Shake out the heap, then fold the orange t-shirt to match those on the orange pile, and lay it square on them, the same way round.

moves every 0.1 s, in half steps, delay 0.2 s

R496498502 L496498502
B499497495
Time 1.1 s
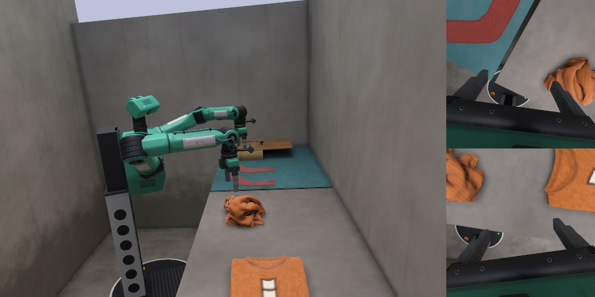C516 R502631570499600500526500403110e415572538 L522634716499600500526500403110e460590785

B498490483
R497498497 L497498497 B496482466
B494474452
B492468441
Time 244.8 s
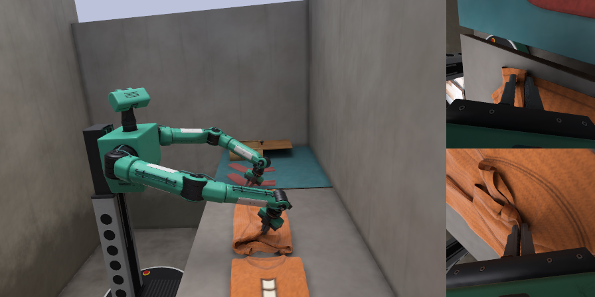C516 R534699586468589533561547436004e463622553 L522702713443582506582557492016e480621757

L501464490496510489500
L477480483494518479503
L464484480491522477500
L466484479489524475504
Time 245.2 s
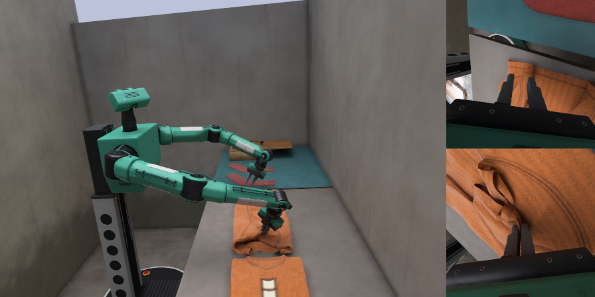C516 R534699586468588534561547436004e463622553 L526692712446584506583554488024e480616757

L467486477491522474500
L468484476489522475503
L468484476489522475500
L468484476489522475503
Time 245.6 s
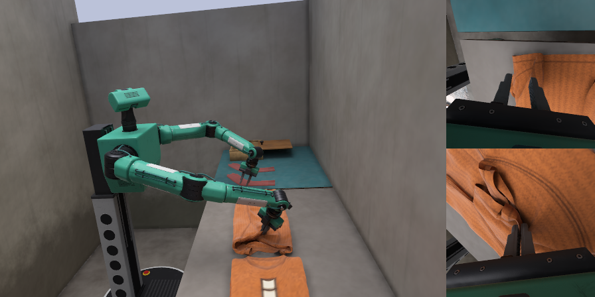C516 R534699586468589534561547436004e463622553 L519689707464593508588536471031e476610768

L467484477489522475500
L467484477491522477504
L468482476491522477500
L471482475491522477500
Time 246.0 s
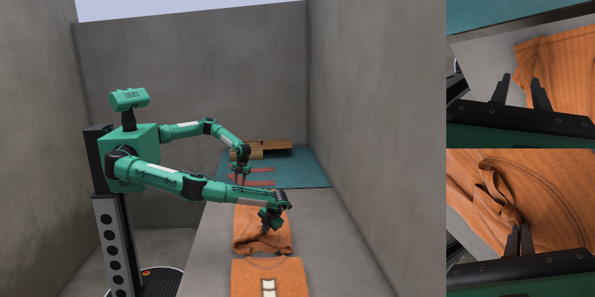C516 R534699586468588534561547436004e464622553 L513686702484599505587516453037e471607776

L480490486495514485500
L491496495
hold
hold
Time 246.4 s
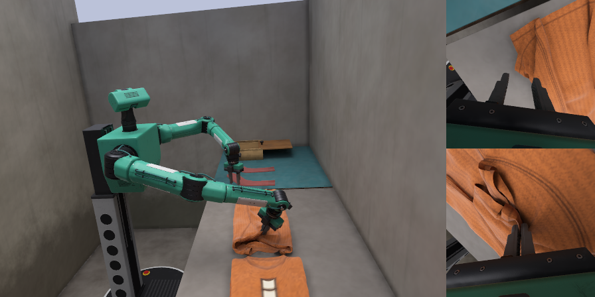C516 R534699586468589534561547436004e464622553 L507683698500600500580500440041e468606780

hold
L491518498500486500500
L485538496500472500500
L484544494500468500500
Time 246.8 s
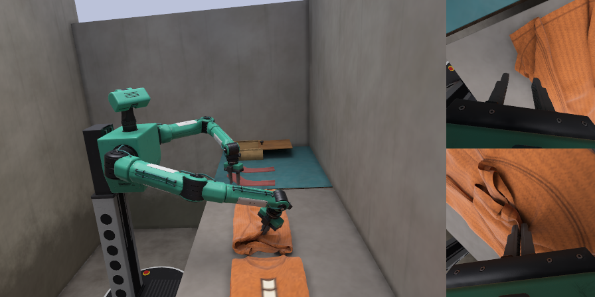C516 R534699586468588533561547436004e464622553 L507683698500600500580500440041e468606780

L485544493498470499497
L484544494498470499500
L484544494500472500500
L490540497500482500500
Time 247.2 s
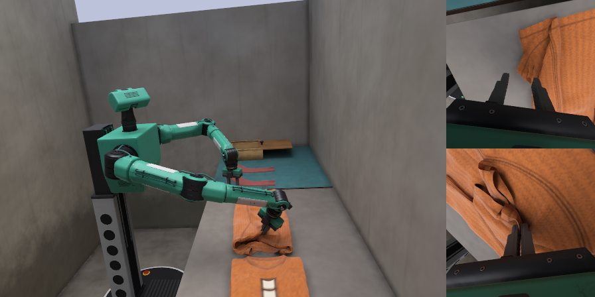C516 R534699586468589533561547436004e464622553 L504693697500600500591500459038e468611779

L496536499
L500534500
L497532500
L497518500
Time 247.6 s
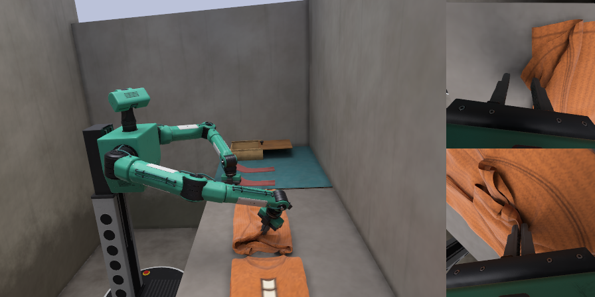C516 R534699586468589533561547436004e464622553 L502702696500600500596500473038e469616778

hold
L497504500
hold
L497504500502500501494
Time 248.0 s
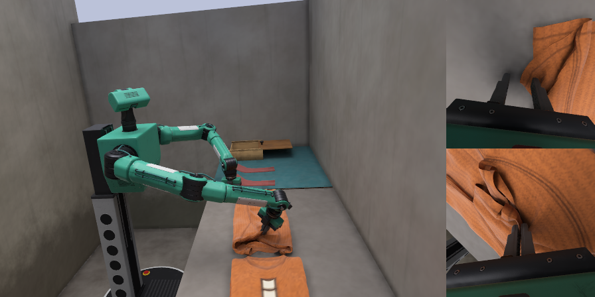C516 R534699586468589534561546436004e464622553 L502706696500600499596500472038e469618778

L500504500
L500504500502500501494
L501502498
L500502500499500502493
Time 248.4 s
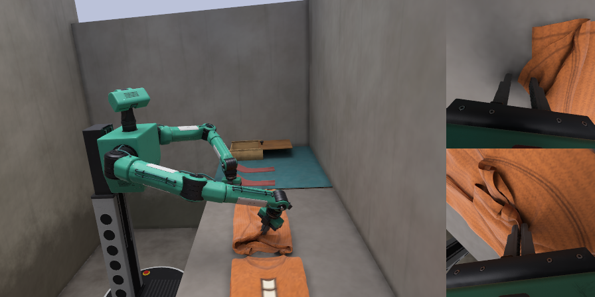C516 R534699586468589534561547436004e464622553 L503706696501600500596499473026e469618777

L501504498
L501502498502500501492
L503502500
L503502500500500500497
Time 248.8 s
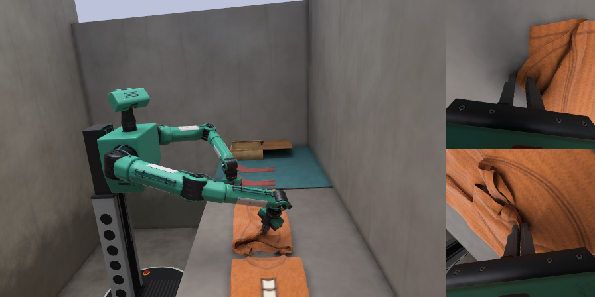C516 R534699586468589534561547436004e464622553 L504706695501600499596499473012e469618777

hold
L500502500499500502495
L503504500
L503502500
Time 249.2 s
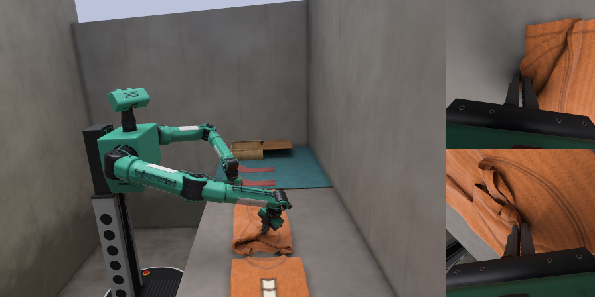C516 R534699586468589534561547436004e464622553 L504706695501600500596499473002e470618777

hold
hold
hold
L499494507503502500500
L500484516
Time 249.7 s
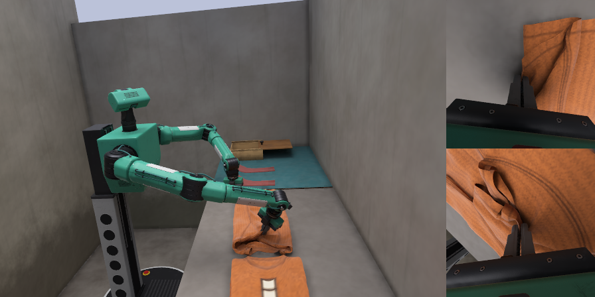C516 R534699586468589534561547436004e464622553 L505706695500600499596500473002e470618776

L499478520
L497476521
L503478531
L510482540
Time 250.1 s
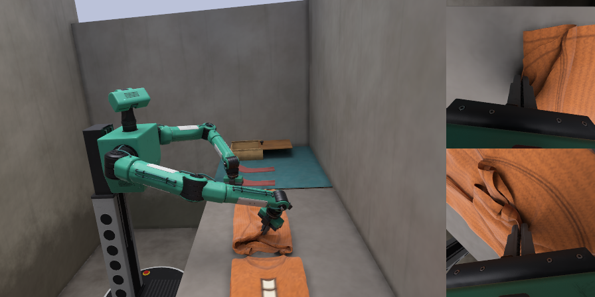C516 R534699586468588534561547436004e464622553 L505703698500600500596500472002e469617778

L512486544
L512490542
L514498533
L516506524
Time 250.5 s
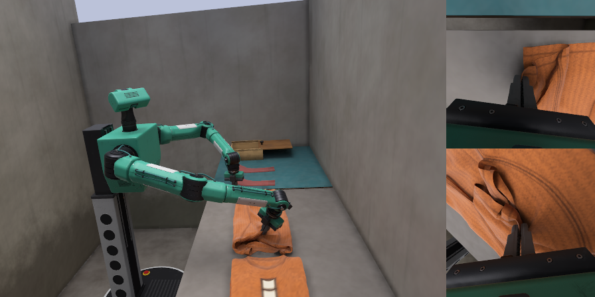C516 R534699586468589534561547436004e464622553 L507700706500600500596500472002e465615784

L517512520
L515512516
L508506509
hold
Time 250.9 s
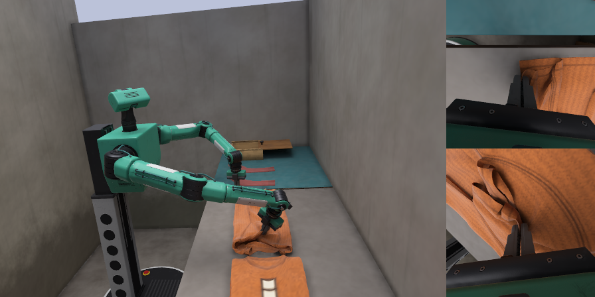C516 R534699586468589534561547436004e464622553 L511701712500600500596500472002e463615786

hold
hold
L500498500
L497498500e504512495
L490500499e501512498
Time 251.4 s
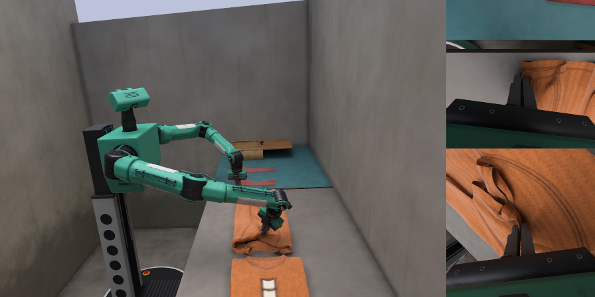C516 R534699586468589534561547436004e464622553 L512702713500600500596500472002e463615786

L483504501
L480504502
L477506502
L477504502
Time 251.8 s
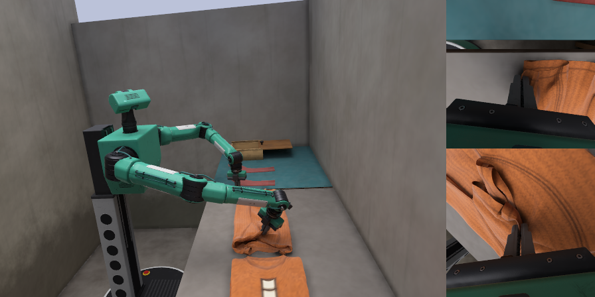C516 R534699586468589533561546436004e463623552 L511702713500600500596500472002e462616787

L480504502
L487502500
L494500500
hold
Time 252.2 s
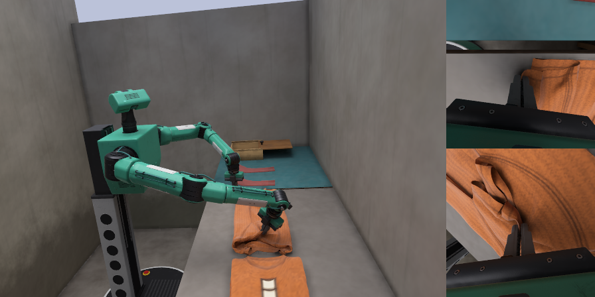C516 R534699586468589534561547436004e463623552 L507704713500600500596500472002e460617788

hold
hold
R497498500500500500514 L498498499500500500514
hold
hold
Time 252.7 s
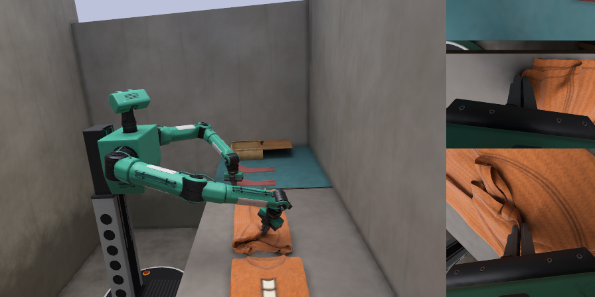C516 R534699586468589533561547436005e463623552 L506704713500600500596500472006e460617789

L497498500
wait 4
R504474493500500500503 L498474499500500500503
R509452487500500500504 L498450499500500500504
R511442483 L497440500
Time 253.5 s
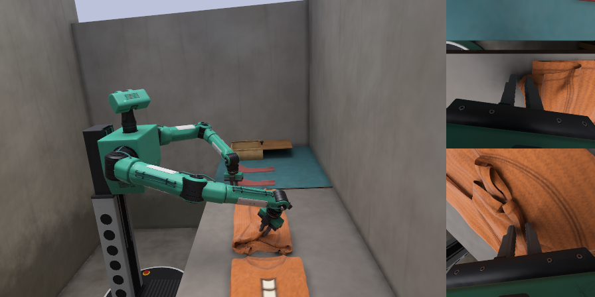C516 R534699586468588533561547436018e464623553 L506704713500600500596500472016e460617789

R507446482500502500503 L498442499500502500503
R487454481494512498500 L510450495500510500500
R464466477488522495503e466462426 L521462491502516501504
R453470475487528494500e452454417 L524464487500518500500
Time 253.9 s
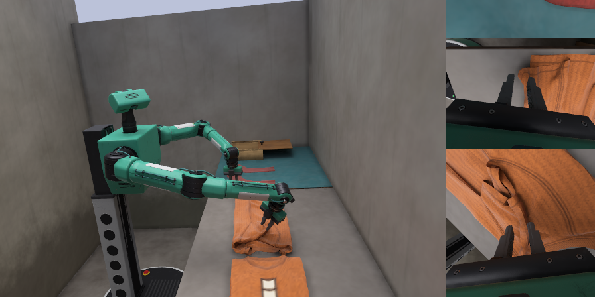C516 R537689583468588534561547436024e464618552 L506693713500600500596500472023e459613790

R453472475487530494503e453460429 L524466487500520500503
R451472477484528494500 L526468491500520500500
R454472477484528494503 L526466491500520500503
R454470477485528496500 L526466491500520500500
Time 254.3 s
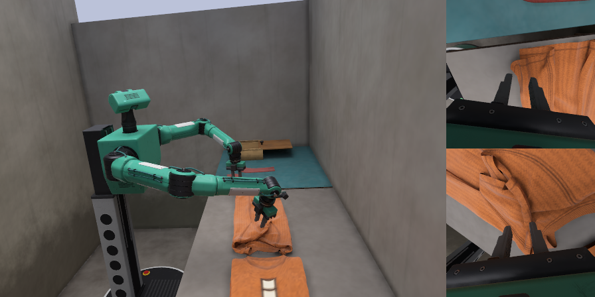C516 R528682578478593530549537421030e454609534 L512685711500600500591500459030e462610788

R453470475485528496503 L526466488500520500503
R453470475485528496500 L526466488500520500500
R453470475485528496503 L525466489500520500504
R453470475485528496500 L525466489500520500500
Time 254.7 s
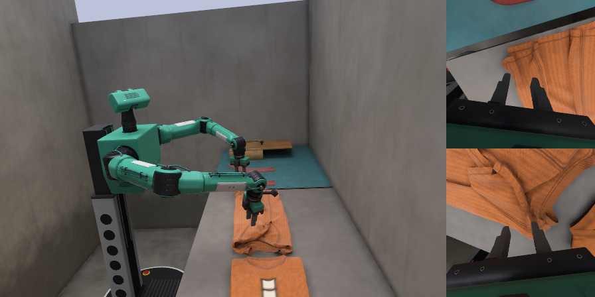C516 R518676573487597522532525408036e443601522 L518678709500600500584500446036e465607784

R451470477485528496503e460472473 L526468491501520498503
R453470475485526496500e461472478 L526466491501520498500e518484479
R453470475484526497503e463478479 L525466492500520500503e515482479
R453470475484528497500e464484480 L525466489500520500500e517484477
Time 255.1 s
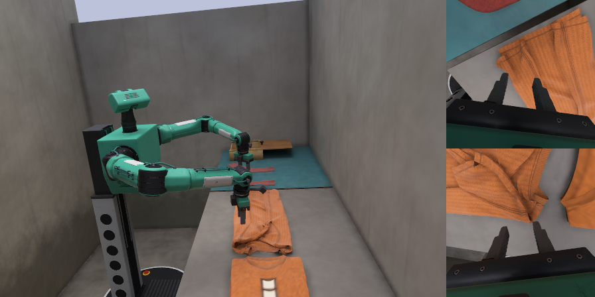C516 R508670567495599513512513402042e432595515 L524671706500600500574500433043e468605781

R454474477485526496500e467486483 L522470490500518500500
R470484485491516498500e478488489 L515480495500510500500
L504492498
R499498502
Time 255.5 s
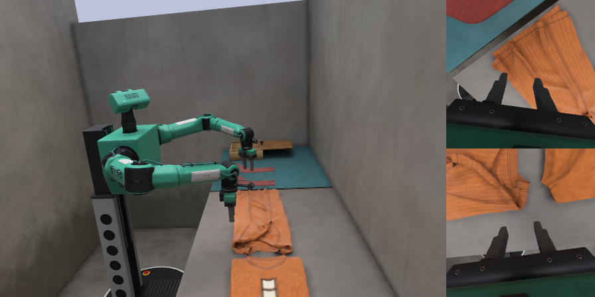C516 R498664562500600501492501400045e423591509 L530664704499600500564501423046e471601776

R499498502500500500500
hold
B500501499
B502507493
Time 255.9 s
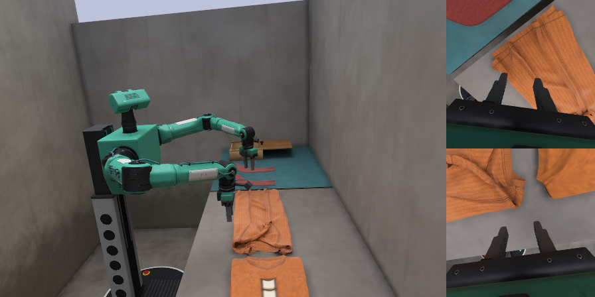C516 R497664561500600500489500401045e422590509 L531664704499600500563501422046e471601776

B505519480
B508533466
R501496508 B511544455
B513552447
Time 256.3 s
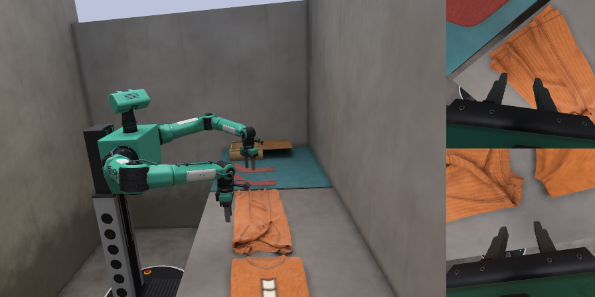C516 R495664560500600501486501401045e419590511 L533663702500600501561501420046e475601776

B515557441
B515558440
B515555443
B513549448
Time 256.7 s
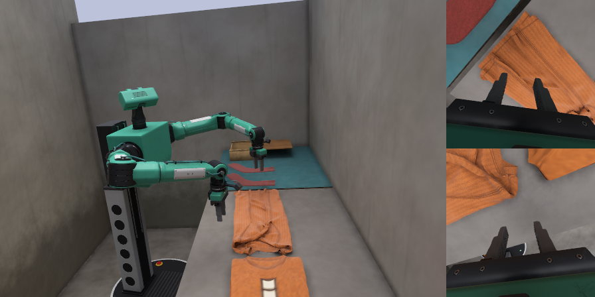C516 R487663563500600500471500404045e403590525 L546664697500600500548500412046e501601778

B510540458
B507528471
B504515484
hold
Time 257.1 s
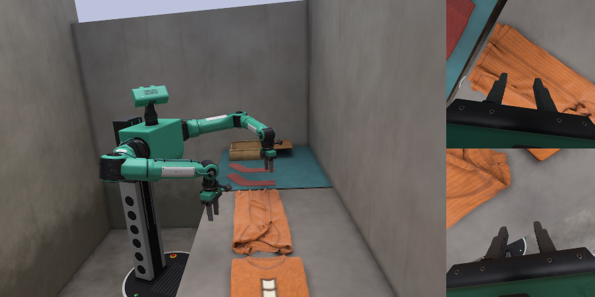C516 R480664565500600500458500409045e390590541 L557664689499600500535500406046e526601776

hold
hold
hold
hold
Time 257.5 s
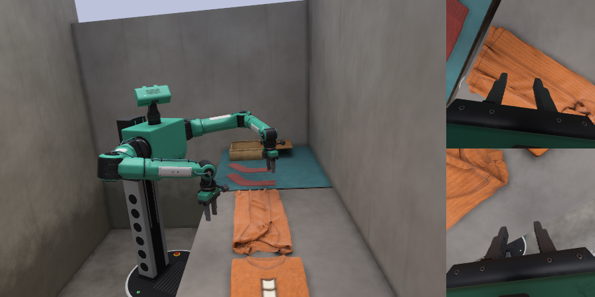C516 R478664566500600500454500411045e388590544 L560663686500600500531501405046e530601775

hold
hold
hold
R509502542500498497500 L499502507500504500500
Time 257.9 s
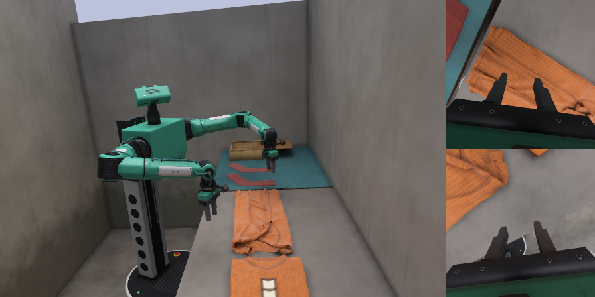C516 R478664566500600500454500411045e388590544 L560664687500600500531501405046e530601775

R518508584498494496500 L502508513500506497500
R522510600498492496500e558492512 L504512517500508497500
R522508600500492497500e561490515 L504510517500508500500
R521508599500492497500e564492518 L503510515500508500500
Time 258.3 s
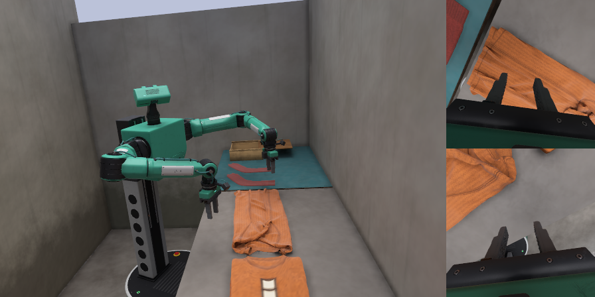C516 R480665574502600500456501410045e393590545 L560664688500600501528500404046e530601776

R521510596498494496503e567496520 L501510514500508497500
R522510598500494494500e573500525 L501508514500508497500
R522510598501492496500e575500529 L501508514500506497500
R521510596500492497500e576500534 L501510514501506498500
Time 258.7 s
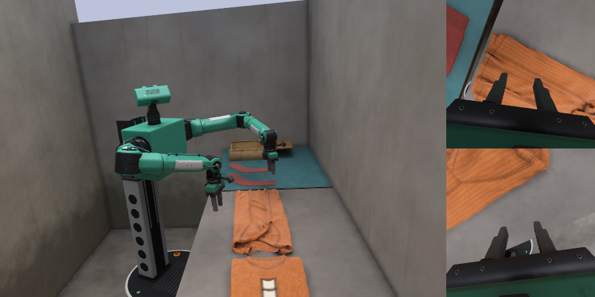C516 R485667595504600499461501408048e406588548 L561667691501600500522500403046e529602779

R519508598498492496500e578498540 L501510514501508498503
R521508599500494494500e576502541 L503510515500508497500
R522510598500494494500e576504546 L503510515500508497500
R521510596500492494500e575504551 L502508513501508498500
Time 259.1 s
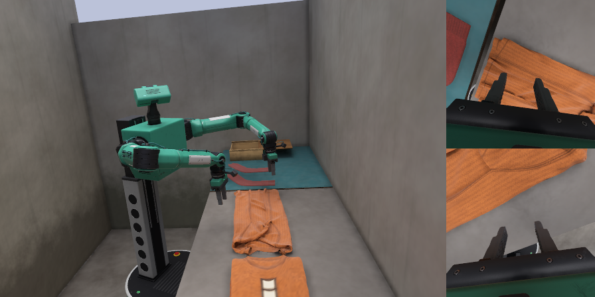C516 R490670616507600498466501406048e422587555 L562670694503600501517500401049e529603781

R519510595500492497500e574506555 L501508511500508500500
R521508596500494497500e573508559 L502508513498508499500
R521510596500494494500e569510564 L501510514500508497500
R521510596500492494500e565512566 L501510514500508497500
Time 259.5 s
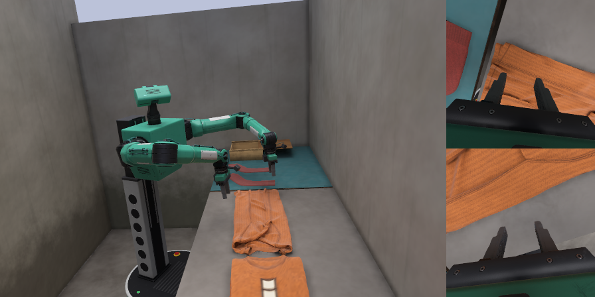C516 R495672637510599498471501404048e439587566 L563672697504600500511500401049e528604783

R519510595500492494500e564514573 L500508513501508498500
R519508595500492497500e558512573 L501508511501506498500
R519508595500492497500e556514579 L501508511500508497500
R521510596500494494500e550512580 L502508513500508497500
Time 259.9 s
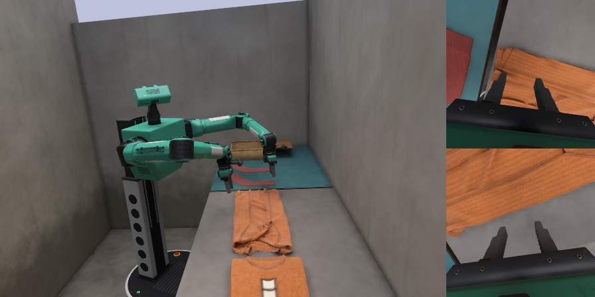C516 R500675658513599497476501403048e454589581 L564675700505600500505500400049e527605786

R519510595500494494503 L501508514501508498503
R519508595500492494500 L500510513501508498500
R519508595500492494500 L501508511500508497500
R519510595501494496500e532518585 L502508513500508497500
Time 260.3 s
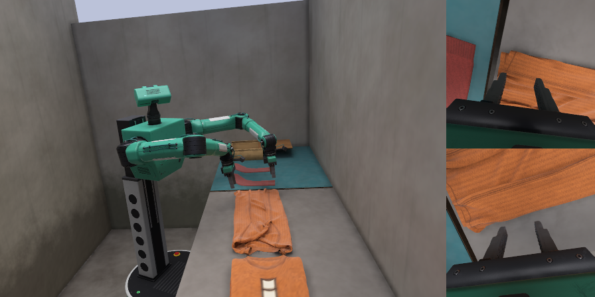C516 R505677679516599497481500402052e465591599 L565677703507600500499500400052e527606788

R519510595501494496500e529518590 L502508513500506497500
R519508595498492496500e523516590 L501508511501506498500
R519508589498492496500 L499508510501508498500
R510504556 L499504507
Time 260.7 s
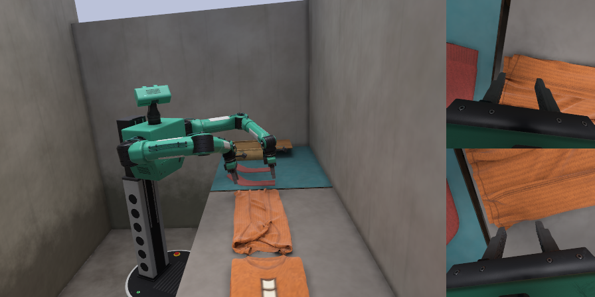C516 R510680700519598498486500401051e472595618 L566679705508600499493500400052e526607791

hold
hold
hold
R498498499501500498500
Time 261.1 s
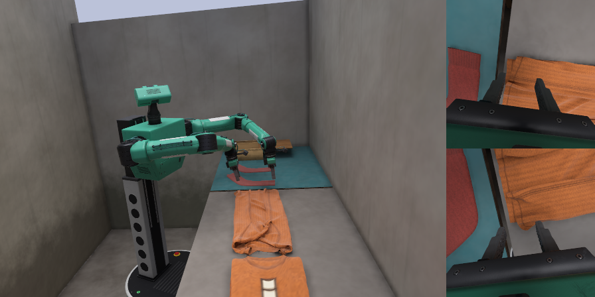C516 R513681713520598497490499401051e475598630 L566681707509600499490500401052e525607792

hold
R497508503500500500500 L497508503
R499528507500500503500 L495528506499500502500
R502542510500500506500 L494542510500500503500
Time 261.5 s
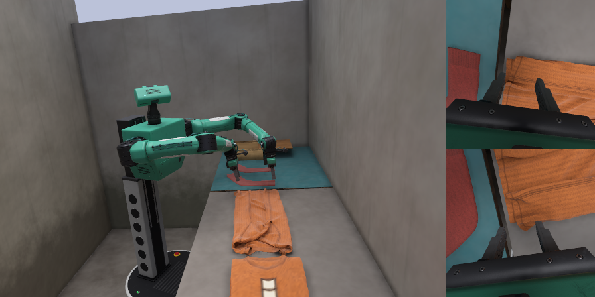C516 R513681713521598498490500401051e475598630 L566681707509600499490500401052e525607792

R501544511502500507500 L496544515500500503500
R501544511500500506503 L494542513500500503503
R499544510500500506500 L494542513500500503500
R498540509e499552510 L494540510500500503500
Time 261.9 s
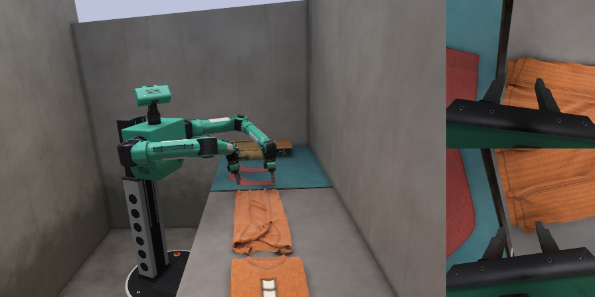C516 R514689715517599498490500401051e475604633 L566689709507600499490500401052e525611793

R499532504e497550500 L497532503
R498528499 L498528499
R497526497 L498528499
R497528500e494544498 L497528500
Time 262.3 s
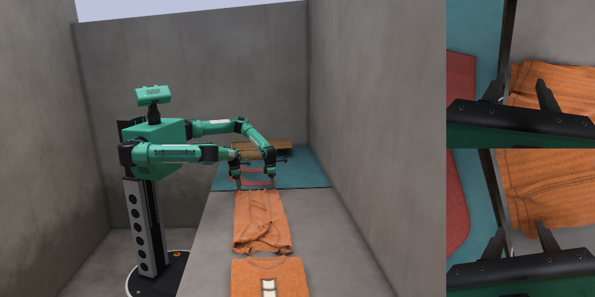C516 R514698717514599499490500401054e475614635 L565698711505600499490500401055e525614793

R498528499500500500500e494550500 L496528499
R497522497e496532502 L497522497
hold
hold
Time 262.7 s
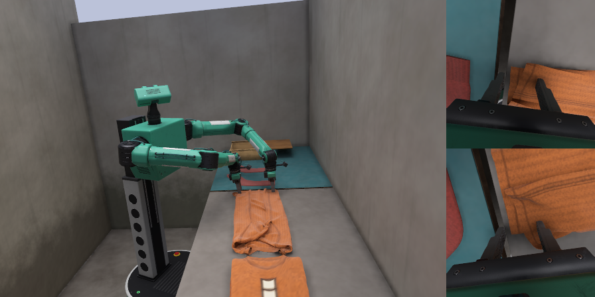C516 R514704717514599499490500401054e475621635 L565705711505600499490500401055e525617791

L499502502
hold
R497502500500500500493 L497502500500500500492
hold
